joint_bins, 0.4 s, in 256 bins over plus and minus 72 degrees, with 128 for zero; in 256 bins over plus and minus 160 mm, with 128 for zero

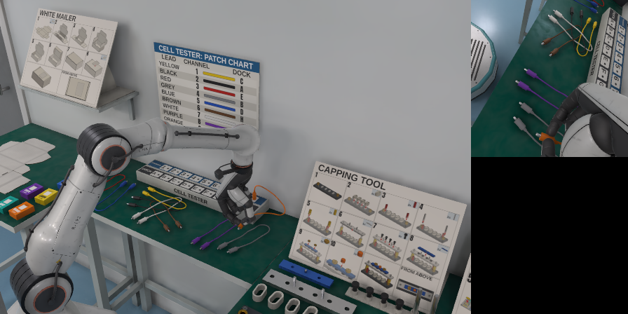R joints 36 28 82 -15 82 -124, 532 -362 68, -20 -45 -87, 43 75 -49, 0, tips 25 53 154, 26 79 156, 9 64 89, -15 61 79, -31 60 72. Torso joints 380. Base. Camera -620 -691 983, 83 26 -49, 29 -96 -1

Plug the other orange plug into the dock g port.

115 108 158 130 78 162 0 128 129 128 128 128 128 128 128 128 128 128 128 128 128 128 128 128 128 128
